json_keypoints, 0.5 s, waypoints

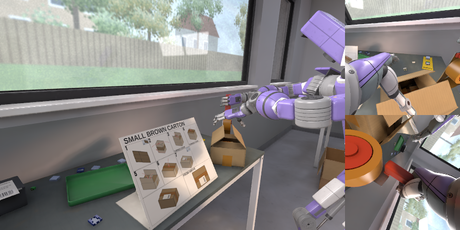R 510 -481 283, 78 -60 -15, 60 80 -4, 0, tips 35 66 101, 20 39 70, 6 37 67, -10 35 62. L 514 -212 201, -3 -50 -86, -97 21 -9, 96, tips 15 30 112, 21 -123 112, 4 -125 113, -13 -125 110. Base. Camera 816 808 477, 1 -98 -22, -100 -1 2
{"right": {"points": [415.6, -408.5, 300.9, 503.8, -488.7, 283.4, 515.8, -472.7, 282.5], "thumb": [34.8, 65.5, 101.3], "index": [20.0, 38.6, 69.7], "middle": [5.6, 36.7, 66.9], "ring": [-9.5, 34.6, 62.3]}, "left": {"points": [517.6, -152.0, 304.6, 457.8, -199.9, 195.6, 570.6, -224.6, 206.2], "thumb": [15.1, 30.4, 112.0], "index": [21.2, -123.5, 112.4], "middle": [4.3, -124.9, 113.4], "ring": [-12.9, -124.7, 109.9]}, "base": [0.0, 0.0, 0.000]}

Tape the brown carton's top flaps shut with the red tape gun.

{"right": {"points": [414.0, -403.7, 301.5, 507.8, -478.1, 288.2, 518.7, -461.4, 286.8], "thumb": [33.8, 68.5, 99.3], "index": [19.1, 43.5, 51.8], "middle": [4.6, 44.6, 60.7], "ring": [-10.5, 41.7, 45.5]}, "left": {"points": [516.9, -152.7, 282.3, 457.1, -200.6, 173.2, 570.0, -225.4, 183.9], "thumb": [15.0, 18.4, 120.4], "index": [21.1, -104.5, 124.8], "middle": [4.3, -105.9, 125.8], "ring": [-12.9, -105.9, 121.3]}}
